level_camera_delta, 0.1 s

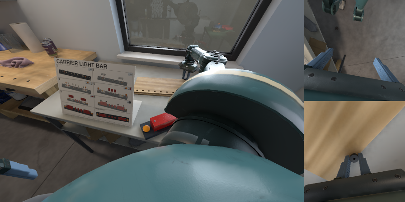R 265 450 692, 1 100 0, -73 0 69, 23. L -321 289 -5, 0 100 0, -62 0 -78, 110. Base. Head -52 46. Camera 473, 0 72 70, 100 0 0

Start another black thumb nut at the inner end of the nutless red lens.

R502482497500500501494 B500500500
